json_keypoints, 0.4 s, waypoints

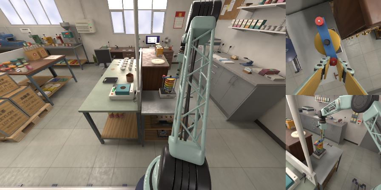R 547 -794 298, 0 0 -100, 39 -92 0, 27. Base. Camera 46 155 805, 59 -50 -63, -65 -76 0
{"arm": {"points": [547.3, -793.5, 418.5, 538.0, -772.1, 298.5, 556.4, -815.0, 298.5]}, "base": [0.0, 0.0, 0.000]}

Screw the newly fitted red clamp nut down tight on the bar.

{"arm": {"points": [546.6, -792.9, 418.5, 548.1, -783.0, 298.5, 544.8, -802.7, 298.5]}}
